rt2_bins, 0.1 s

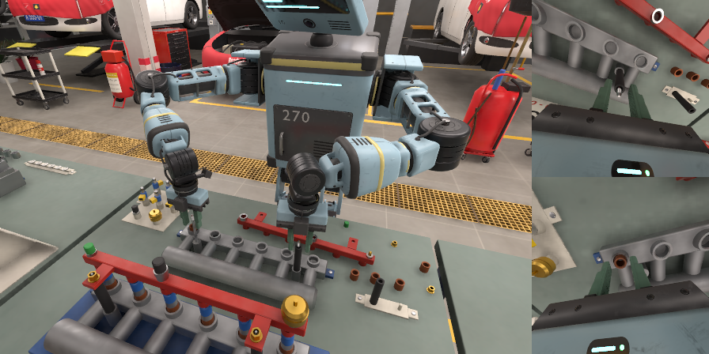R 451 -275 917, 1 0 -100, 2 100 0, 34. L 496 63 977, 0 0 -100, -16 99 1, 30. Base. Camera 983 139 1486, -80 -27 -54, -32 95 0

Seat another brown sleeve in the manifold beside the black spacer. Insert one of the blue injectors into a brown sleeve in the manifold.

0 122 119 135 128 128 111 170 127 131 139 128 128 128 186 128 128 128
